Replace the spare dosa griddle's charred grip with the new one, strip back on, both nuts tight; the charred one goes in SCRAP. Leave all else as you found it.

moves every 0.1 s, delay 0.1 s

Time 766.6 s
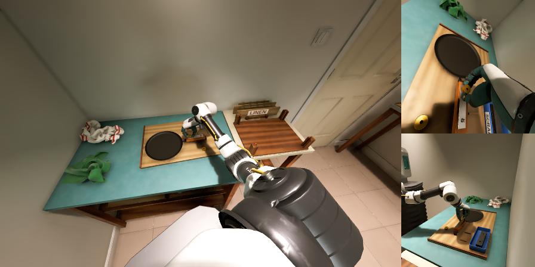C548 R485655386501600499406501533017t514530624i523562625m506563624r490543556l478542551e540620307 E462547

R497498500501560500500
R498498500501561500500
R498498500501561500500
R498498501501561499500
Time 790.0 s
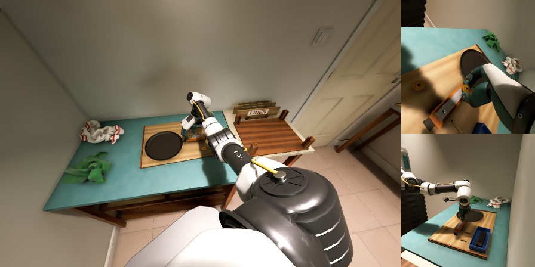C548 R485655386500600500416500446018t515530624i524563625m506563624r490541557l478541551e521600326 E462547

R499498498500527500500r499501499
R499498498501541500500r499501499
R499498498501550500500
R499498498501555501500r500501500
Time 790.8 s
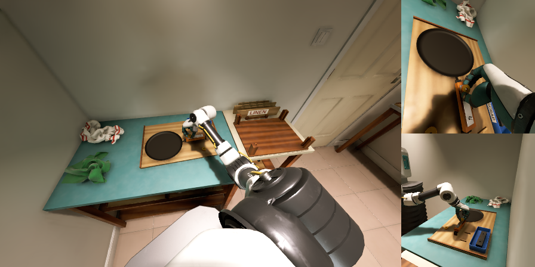C548 R485655386500600499414501552017t514531623i524563625m506563624r490543556l478541551e539620307 E462547

R499498499501561500500
R499498499501561499500
R499498500501561499500t502515496i499493498m500494498
R499498500500561499500
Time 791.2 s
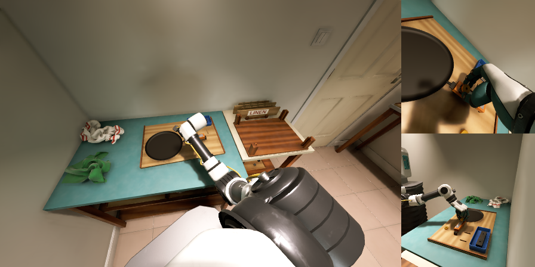C548 R485655386499600499476501597017t515531623i524564625m506563624r490543556l478541551e529627295 E462547

R499498499500562499500
R500498499500562499500
R500498499500562498500
R500498499500561498500
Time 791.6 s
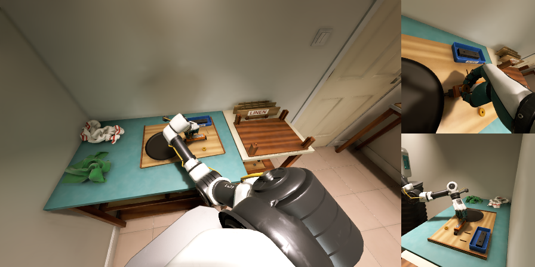C548 R485655387499600499562501579017t514531624i524563625m506563624r490543556l478541551e506622297 E462547

R500498499500560499500
R500498499500553499500t503515495
R501497499500544499500t503514496
R501497498500529499500t501506498i499497499m500497499
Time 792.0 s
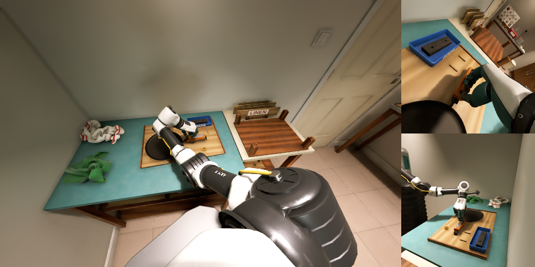C548 R485655386500600500598500520017t515531624i524563625m506563624r490543556l478541551e495608309 E462547

R501497498500516500500t500499500i500501500m500501500
R501498498500504500500t499498500i500503500m500503500
R500497498500497500500t500496500i500505500m500505500
R500497498501487500500t500497500
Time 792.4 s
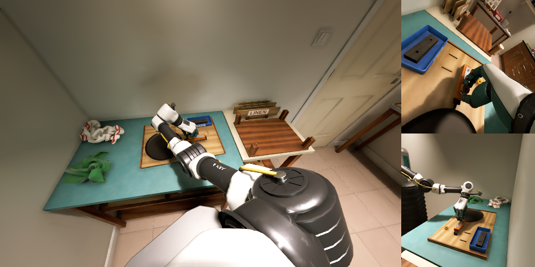C548 R485655386500600500600500507022t514528624i524565625m506565624r490543556l478541551e494604311 E462547

R499497499501476500500i500502500
R499498499500462500500t500498500i500501500m500502500r500498503l500499501
R499497499500450500500t500498500i500501500r500497504l501498505
R500498498500443500500m500502501r500498506l500499504
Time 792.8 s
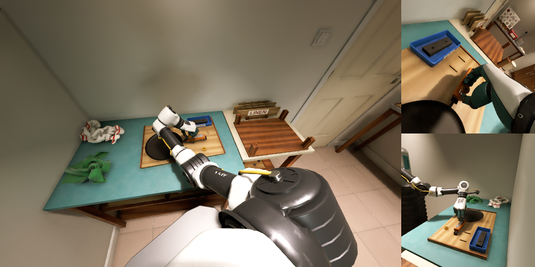C548 R485655386500600500591500542028t514525624i524569625m506569624r490542557l478541552e497612306 E462547

R501498498500441500500i500501501l500499503
R500498499500440500500l500500502
R500498499501440500500t501499500i500501500r500500502
R499498499501439500500r500500502l501500502
